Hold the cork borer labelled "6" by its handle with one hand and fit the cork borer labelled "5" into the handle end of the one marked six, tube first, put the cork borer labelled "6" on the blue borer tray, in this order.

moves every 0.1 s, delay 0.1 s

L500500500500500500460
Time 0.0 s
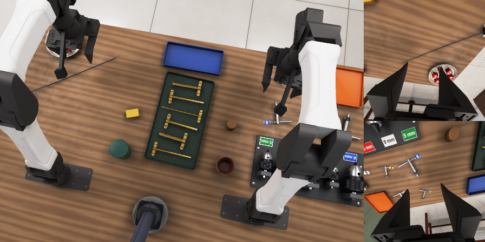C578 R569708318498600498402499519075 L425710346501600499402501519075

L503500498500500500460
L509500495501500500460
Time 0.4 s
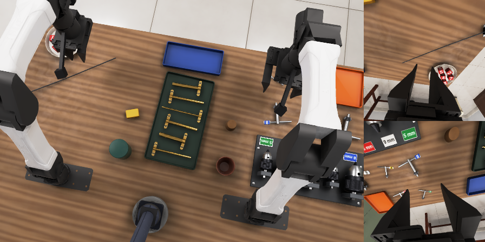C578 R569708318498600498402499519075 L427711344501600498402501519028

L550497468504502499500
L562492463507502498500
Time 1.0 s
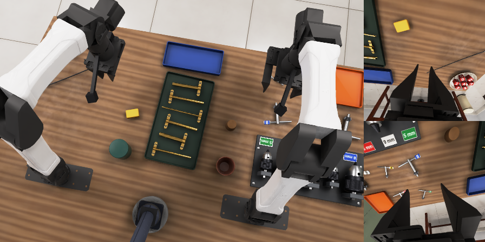C578 R569708318498600498402499519075 L455710327503600503404502529028

L567498462508496498500
L568497460508496498500
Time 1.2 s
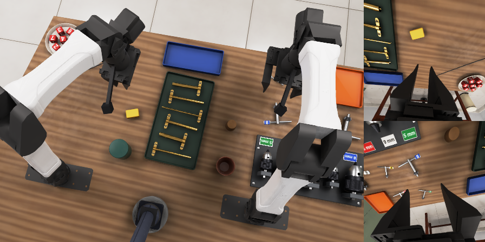C578 R569708318498600498402499519075 L462711322503600504405502530028

L568496459508496498500
L569495461508496498500
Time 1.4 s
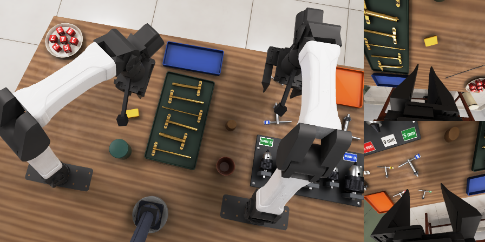C578 R569708318498600498402499519075 L472710314504600507405502532028

L570497465508496497500
L567504466507496498500
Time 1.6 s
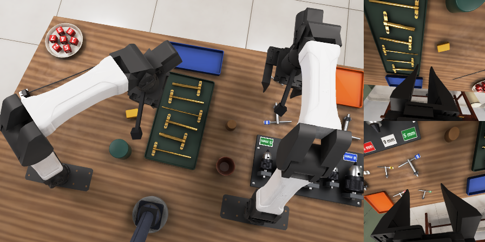C578 R569708318498600498402499519075 L482709308507599511406503533028

L559515468
L551524471504496501500
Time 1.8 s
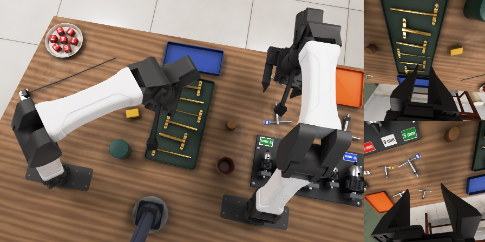C578 R569708318498600498402499519075 L493710301508599513406503534028

L543533478
L535539485
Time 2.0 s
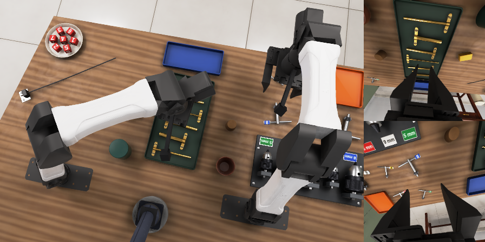C578 R569708318498600498402499519075 L499715296506599513406501534028

L529538491
L524533495503496498500
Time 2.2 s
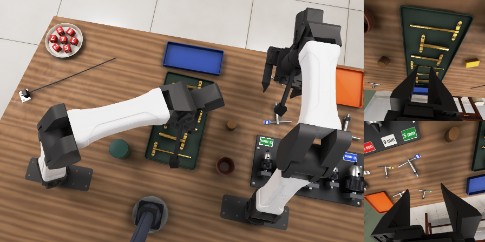C578 R569708318498600498402499519075 L501718295506599513406501533028

L517526498
hold
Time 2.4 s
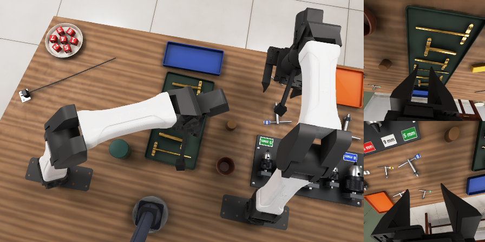C578 R569708318498600498402499519075 L504721294507599514405502532028

hold
hold
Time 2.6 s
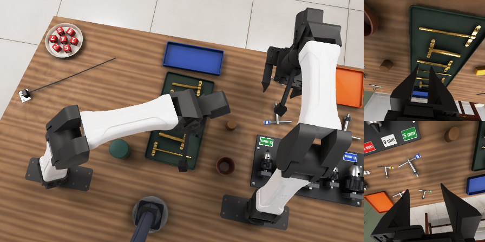C578 R569708318498600498402499519075 L505722294508599515405503531028

L502511500
hold
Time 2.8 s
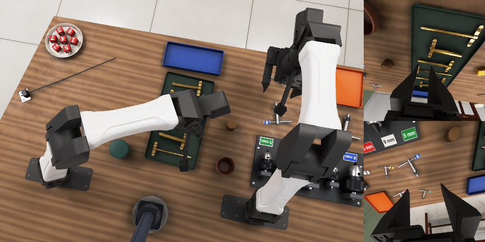C578 R569708318498600498402499519075 L506722294509598515405504530028

hold
L498514498499501502500
L496517496497502502500
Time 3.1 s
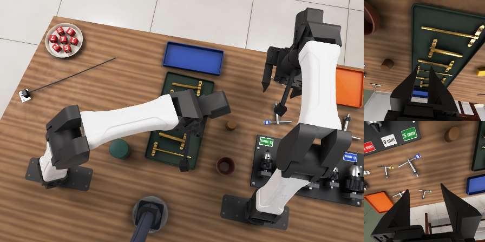C578 R569708318498600498402499519075 L506722294509598515405504530028

L492525494496502503500
L489530493494502505500
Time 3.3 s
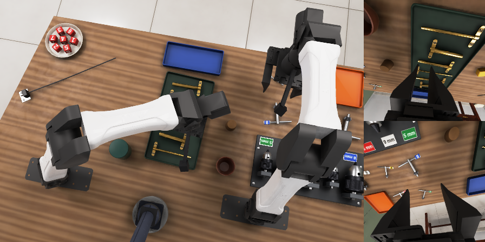C578 R569708318498600498402499519075 L505725294508599514405503531028

L490531493
L494529495
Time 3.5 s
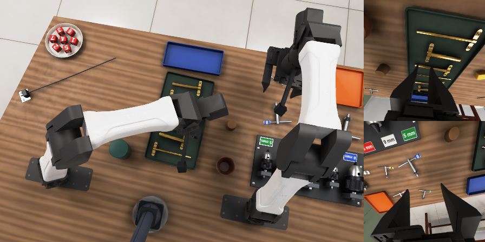C578 R569708318498600498402499519075 L503727293506599512405502531028

L497527497
L500523498
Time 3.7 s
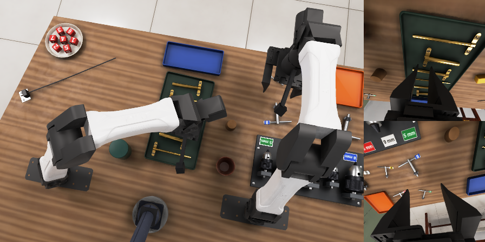C578 R569708318498600498402499519075 L502731292505599511405501531028

L501519499
hold
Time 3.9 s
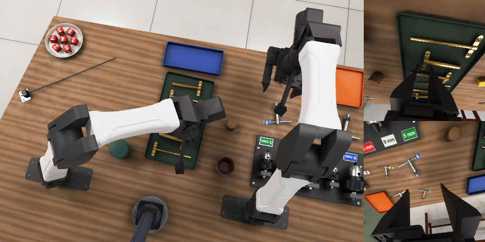C578 R569708318498600498402499519075 L502732292505599511405501531028

hold
L499510499498501501500
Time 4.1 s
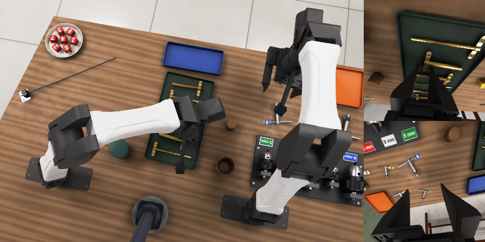C578 R569708318498600498402499519075 L503733293506599511405502531028

L499510499
hold
hold
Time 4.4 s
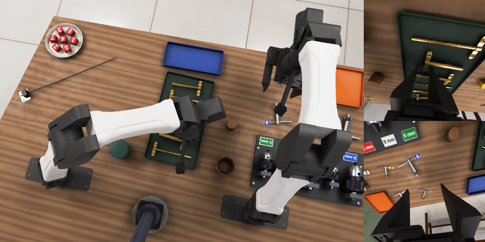C578 R569708318498600498402499519075 L503733292506599511405502532028

L498509499498501502472
hold
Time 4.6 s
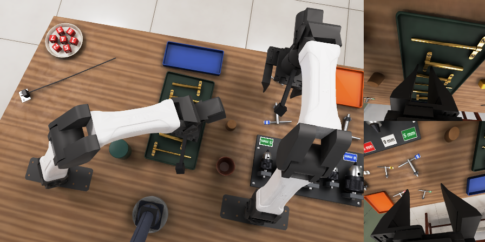C578 R569708318498600498402499519075 L503733292506599511405502532008

hold
hold
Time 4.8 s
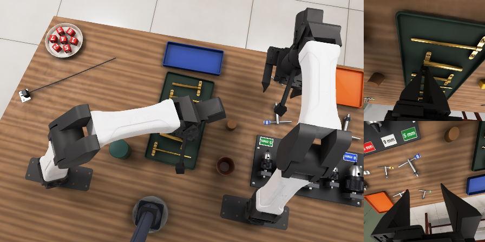C578 R569708318498600498402499519075 L503733292506599511405502532008

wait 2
R500500500500500500460 L499498499499500501500
R500500500500500500460 L499487500500500500500
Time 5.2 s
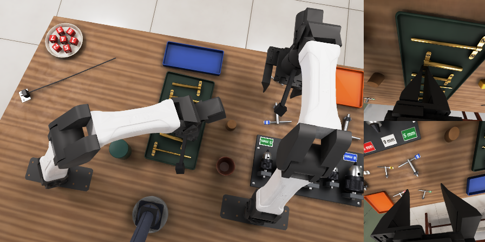C578 R569708318498600498402499519053 L503733292506599511405502532008

R500500500500500500464 L498471502500499498500
L498456506501497494500
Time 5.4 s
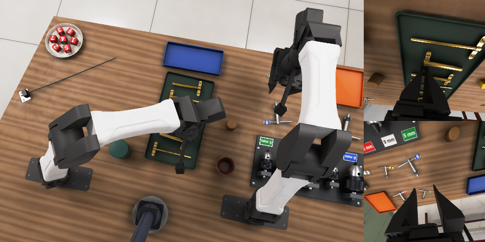C578 R569708318498600498402499519028 L502732292505599511405501532008

R495500502 L496446518502493484500
R488500504502500499500 L492440530504489474500
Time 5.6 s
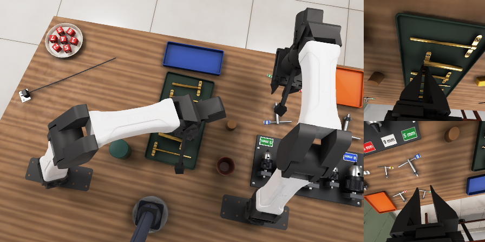C578 R569708318498600498402499519028 L502726294509599512405506530008

R474501509503500499500 L487443541505485466500
R458501515505500498500 L483453545505483463500
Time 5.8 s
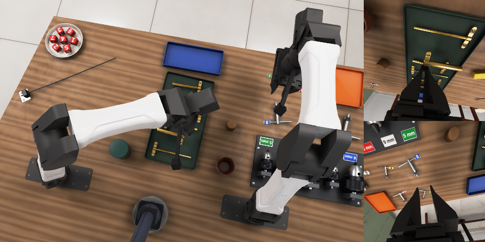C578 R566709319499600499402499518028 L497717300523596516404519522008

R442500521507500497500 L487464545505483461500
R433499525509501497500 L493469545505484459500
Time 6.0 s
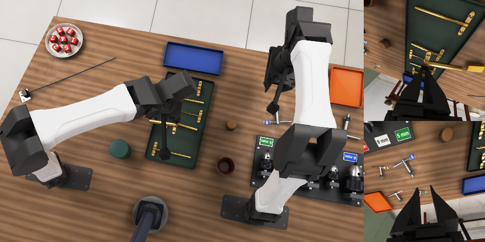C578 R557709322499600501401499516028 L493713307535591521406533513008

R429499528510503496500 L497469546506485457500
R430500532511504496500 L499466548507485455500
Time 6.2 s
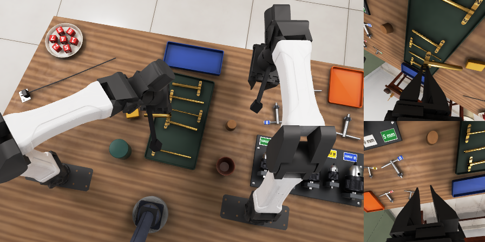C578 R549709323500600504401500514028 L490712311544586524410544507008

R433505535511505496500 L499464550508485454500
R437514534510505496500 L499463550509485454500
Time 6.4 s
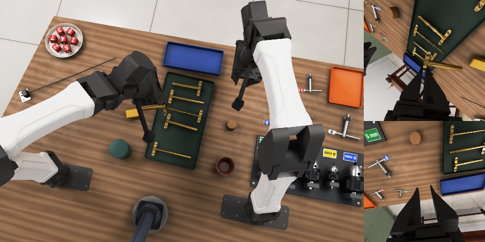C578 R538707328501600510401500514028 L487710318556577531419558500008

R444524530 L498463550510486454500
R452531526506505497500 L497463550511486454500
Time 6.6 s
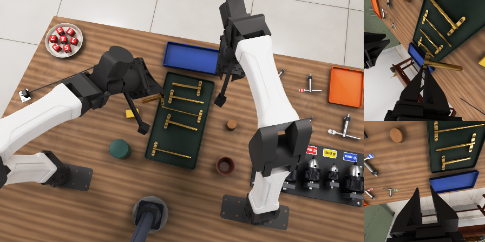C578 R529709331502599513401500514028 L485708325565566539430572495008

R462537523 L495461549512486453500
R470540520 L492459548512485453500
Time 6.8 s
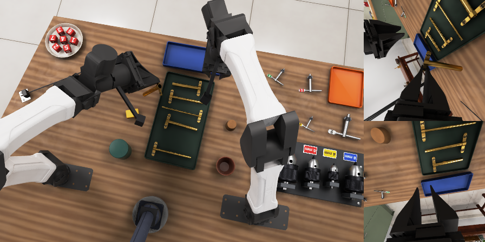C578 R522714333503599514401501515028 L483707332571553547444583491008

R478537517 L490457547513485453500
R484534513 L489459545512486456500
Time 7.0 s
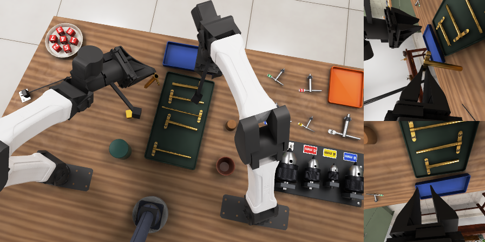C578 R519718336503599516401501516028 L480705339575537555462592490008

R490527508 L489462537512489461500
L491463528511492468500
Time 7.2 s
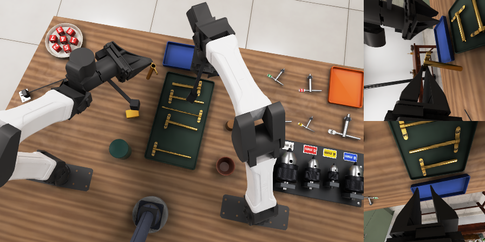C578 R517721337503598517401501517028 L478704345575524562477597490008

L495464517511496476500
hold
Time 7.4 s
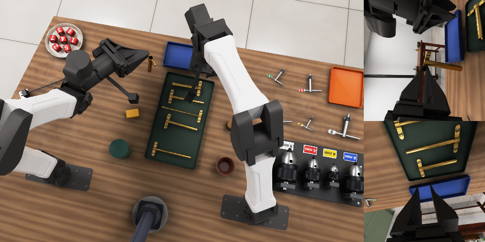C578 R516722338503598518402500518028 L477699350574511566491599494008

L499477501
hold
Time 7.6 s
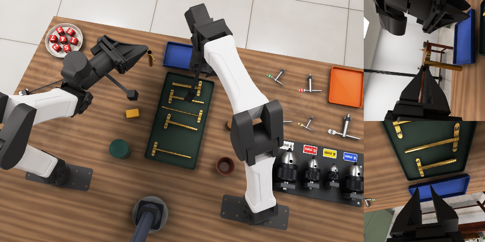C578 R516722338503598518402500518028 L477695350575504566496600498008

hold
hold
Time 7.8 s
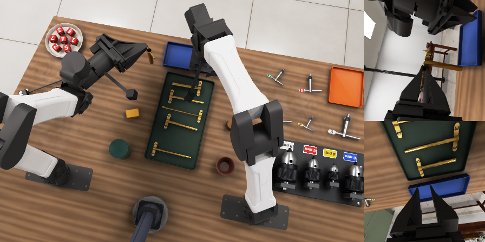C578 R516722338503598518402500518028 L477694350575503566497600499008

R499515498497499499500
R498520496496498499500
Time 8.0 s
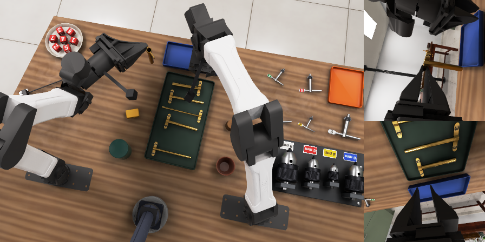C578 R516722338503598518402500518028 L477694350575502566497600499008

R497528492494497499500
R496536489492496498500
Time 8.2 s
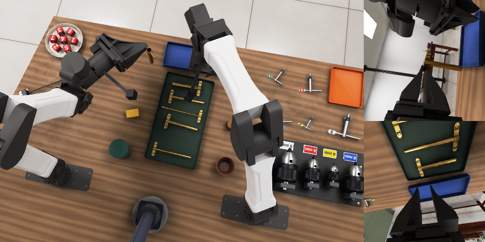C578 R516724338503598517402500517028 L477694350575502566498600499008

R495538489491496498500
R495536491 L498503499499500499500
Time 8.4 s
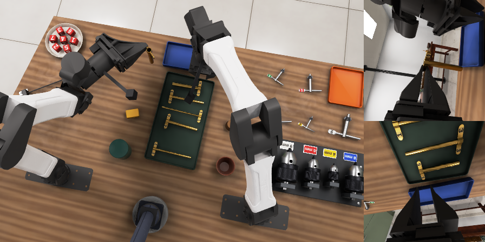C578 R516727336504599514401502517028 L477694350575502566498600499008

R495531494
R496525496
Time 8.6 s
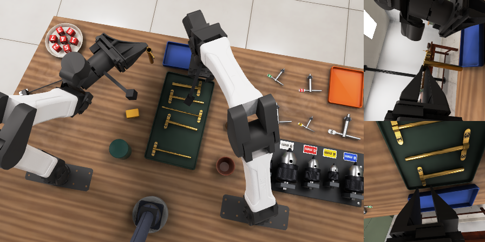C578 R516732335505599511401503516028 L477694350575502566498600499008

R496519498
hold
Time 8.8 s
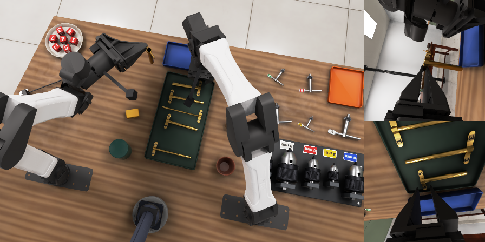C578 R516733335505599512401503516028 L477694350575502566498600499008

hold
hold
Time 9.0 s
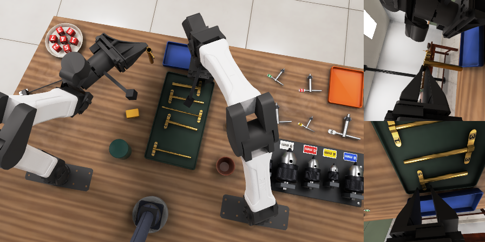C578 R516733336505599512401503516028 L477694350575502566498600499008

R497513496
hold
hold
